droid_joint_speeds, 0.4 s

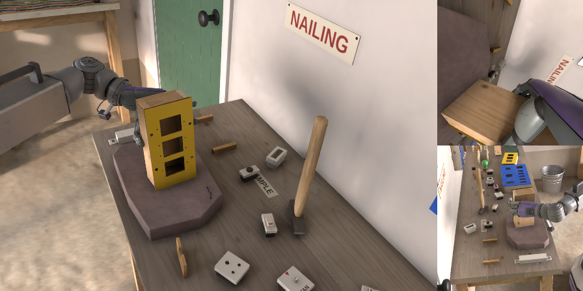R joints -38 88 155 -74 -86 14, 669 217 141, 4 -94 -34, 100 5 0, 93, tips 15 -13 120, 21 99 120, 4 96 123, -12 109 117, -30 118 85. Torso joints 574. Base. Camera 481 -378 601, 37 70 -62, 90 -44 3

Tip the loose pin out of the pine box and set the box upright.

[0.00, 0.00, 0.000, 0.00, 0.00, 0.00, 0.17, -0.001, 0.029, 0.000, -0.002, -0.023, 0.005, 0.000, -0.022, 0.000, 0.000, -0.020, 0.006, 0.000, 0.000, 0.000, 0.000, 0.000, 0.000, 0.000]
